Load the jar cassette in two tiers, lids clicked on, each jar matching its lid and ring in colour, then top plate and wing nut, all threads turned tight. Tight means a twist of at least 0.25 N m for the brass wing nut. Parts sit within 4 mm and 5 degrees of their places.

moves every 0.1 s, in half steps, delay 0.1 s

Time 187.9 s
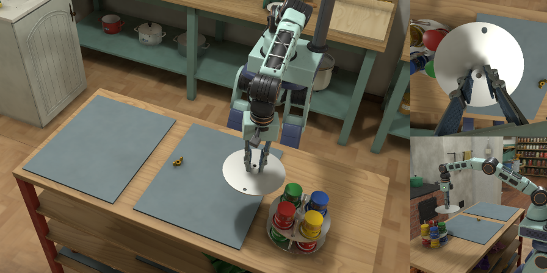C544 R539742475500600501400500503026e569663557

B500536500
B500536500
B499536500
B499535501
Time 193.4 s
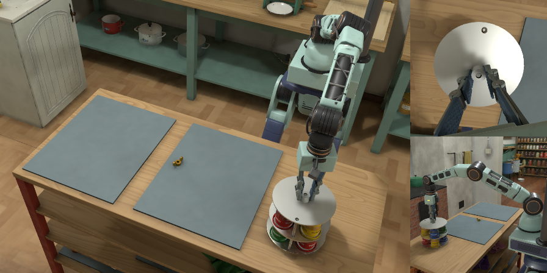C544 R575754460499600499400499504026e607665540

hold
hold
hold
hold
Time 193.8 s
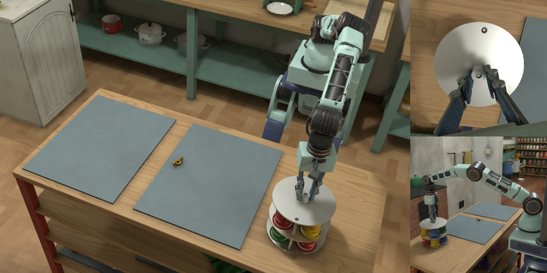C544 R575754460499600500400499504026e606665540

hold
R502498501
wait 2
R500504500
R500508500
R500512500
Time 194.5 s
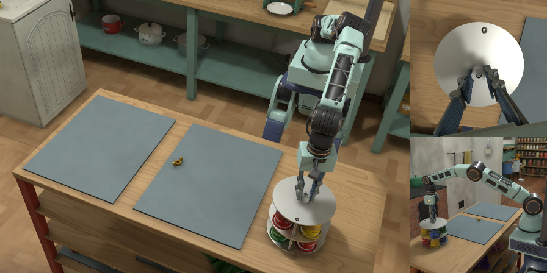C544 R575754460499600500400499504026e607665540

R500498500
hold
hold
hold
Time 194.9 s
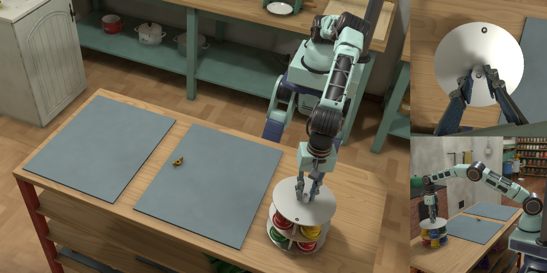C544 R575755459499600500400499504025e607665540

hold
hold
R500500500500496500500
R500502500
R500502500
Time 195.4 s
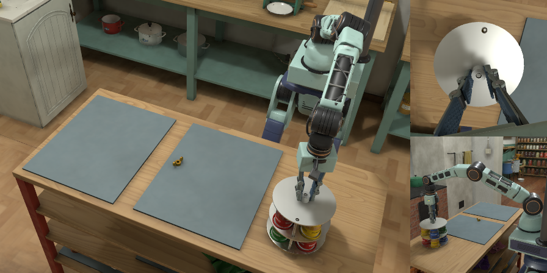C544 R575755459499600500400499502026e606665540

R500500500500504500500
R502498501500506500500
R502498501500506500500
R500498500500502500500
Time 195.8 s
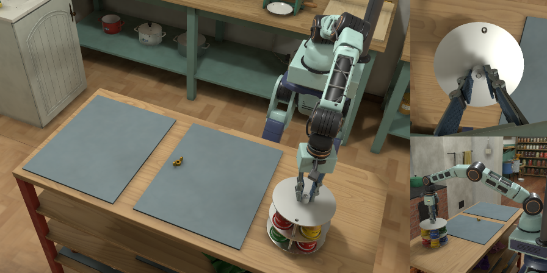C544 R575755459499600500400499505026e606666539

R499498502500496500500
hold
R500496500
hold
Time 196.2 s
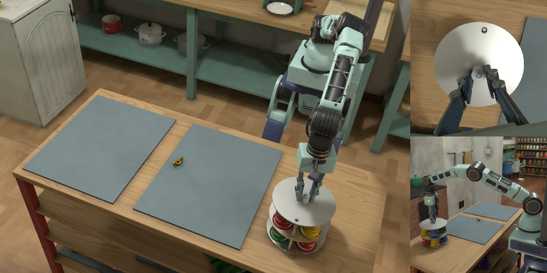C544 R575755459499600500400499504026e606665540

hold
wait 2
R501500503
R501504503
R502506501
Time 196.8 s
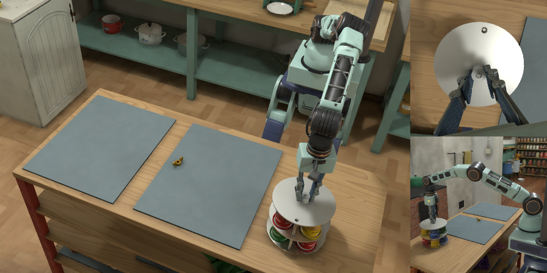C544 R575756460499600500400499504026e606665540

R502508501
R500508500
hold
hold
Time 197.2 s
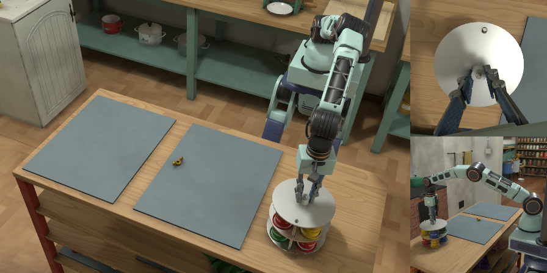C544 R575757459499600500400499504026e606666539

R500498500
hold
hold
hold
R500500500500500500520
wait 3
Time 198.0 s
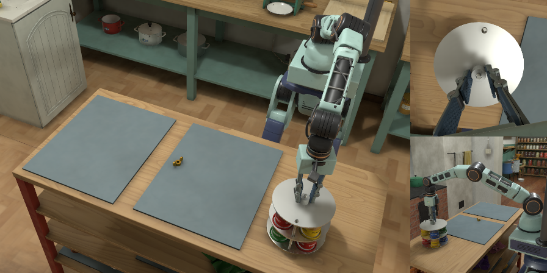C544 R575757459499600500400499504036e606666539

hold
hold
R500492500
R499472502500498500500
R490454508500496500500
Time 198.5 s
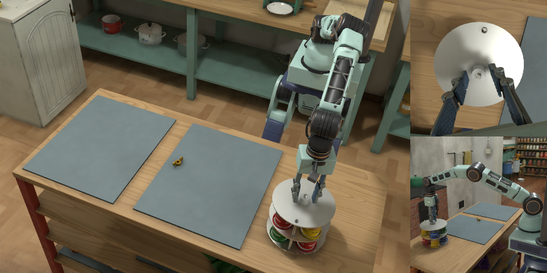C544 R575757459499600500400499504046e606666539

R472442523500490500500
R447444538500484500500
R426458553500482500500
R415474563501482498520
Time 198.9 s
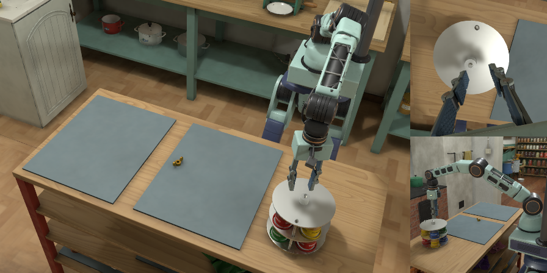C544 R569745464499600500400499496046e604659544

R410486567503482499500
R409492564502482501500
R409498564500480500500
R408500566500480500500
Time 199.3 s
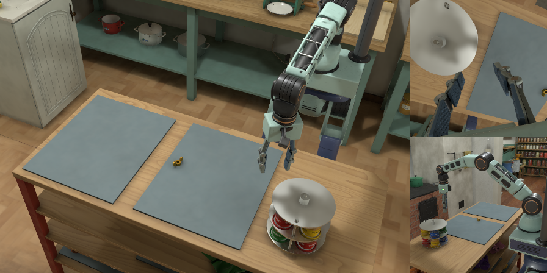C544 R550742478500600500402500483066e595652551

R408500566502482501500e465490523
R409498564502482501500e463494522
R411500565500482500500e459498524
R407502568500482500500
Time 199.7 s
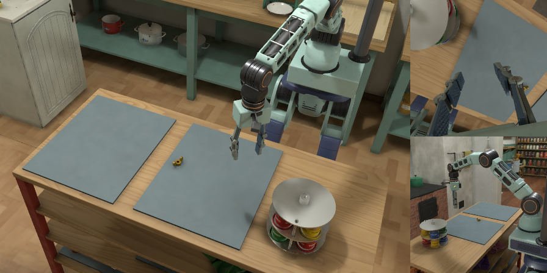C544 R531741492500600500405500468066e586649557

R408500566500482500500
R410500563501480503500
R408502566501480503500
R411508565500482500500
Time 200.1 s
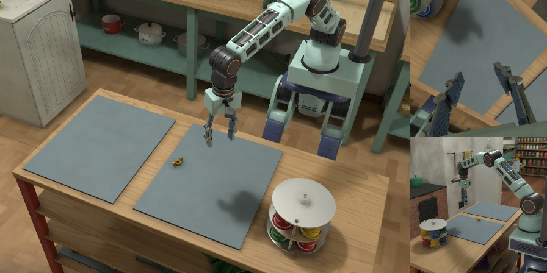C544 R511741507500600500411500455066e576650562

R411518565500482500500
R416534561500482500500
R423550554499482502500
R433570548499482502500
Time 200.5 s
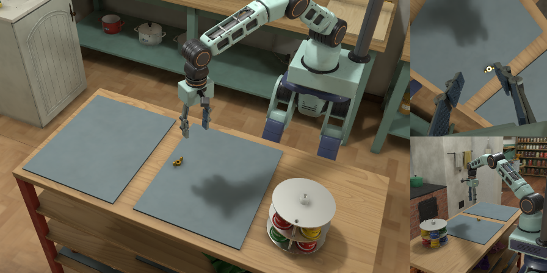C544 R492745521500600500418501443066e563656567

R448586539502480501500
R463598527502480501500
R476606516499482502500
R488598509499484502500
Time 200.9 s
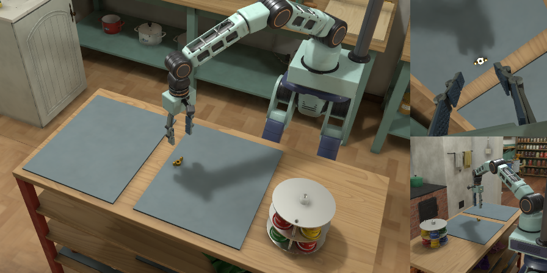C544 R480764530501600501428501431066e553667570

R496576502499488502500e488534488
R498550499499492502500
R500524500
hold
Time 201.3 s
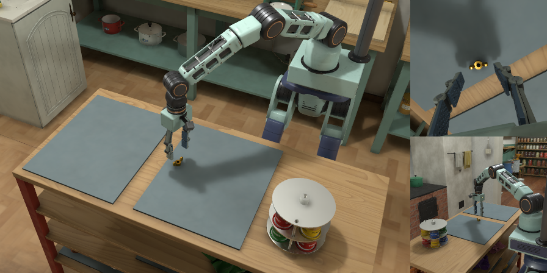C544 R478781531500600501435501424066e549675568

hold
hold
hold
R501518498500506500500
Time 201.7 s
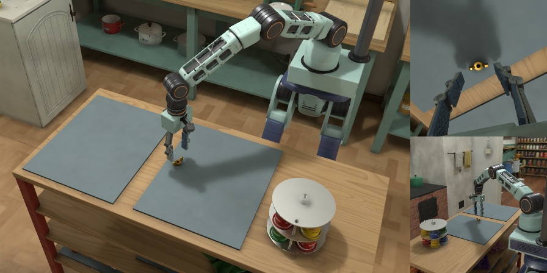C544 R478782531500600500435500424066e549675568

R501538498500512500500
R501546498500510500500
R500542500
R500530500
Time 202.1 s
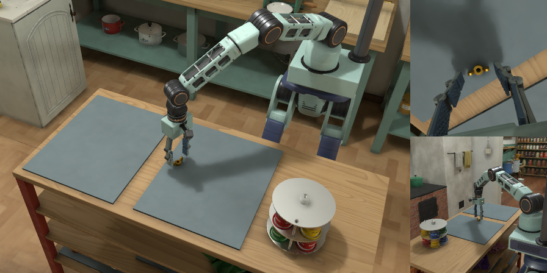C544 R478789531500600501430500428066e548679567

R502522501
R500514500
R500510500
hold
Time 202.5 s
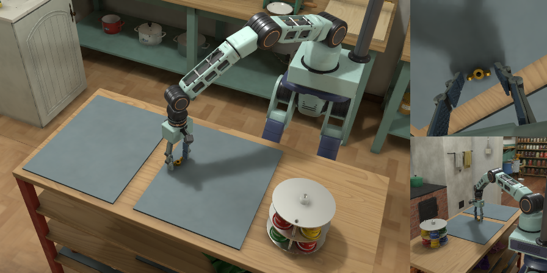C544 R478794531500600500430500428066e547682567

hold
R500500500500500500464
hold
hold
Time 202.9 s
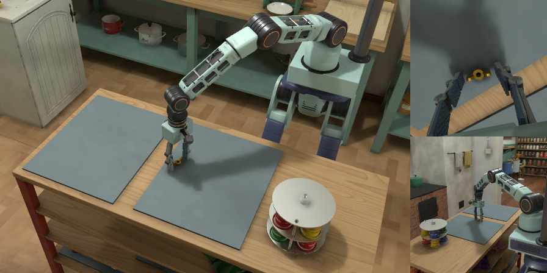C544 R478794531500600500430500428062e547682567

hold
hold
hold
hold
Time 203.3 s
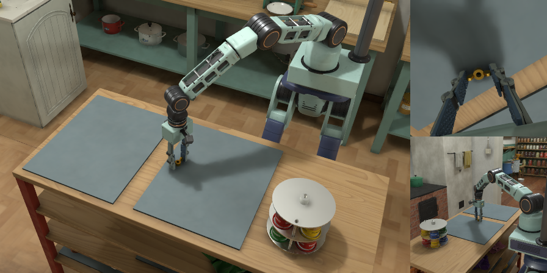C544 R478794531500600500430500428046e547682567

hold
R500476500
R500448500
R500416500500498500500
R503400499
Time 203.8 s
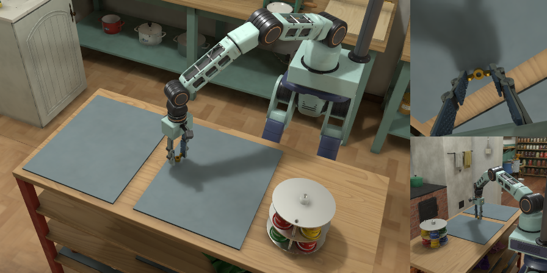C544 R478786531500600500430500428046e548678567

R510388492501496498500
R520390486
R533398476502496501500
R549408466
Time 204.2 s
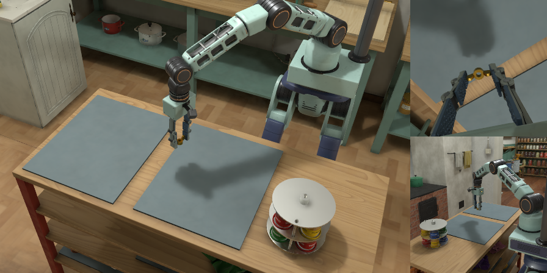C544 R481763529500600500432500427046e553666569

R563426454501498498500e551456486
R574442444501496498500e554462481
R585464437501496498500e554468481
R589478435e552474480
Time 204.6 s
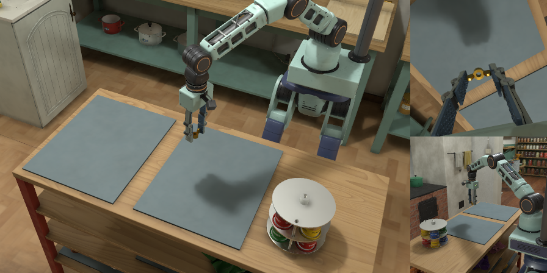C544 R496748518499600501434500425046e564655567

R592490434500498500500e548482478
R592496434500496500500e547486477
R592500434499496497500
R591500431
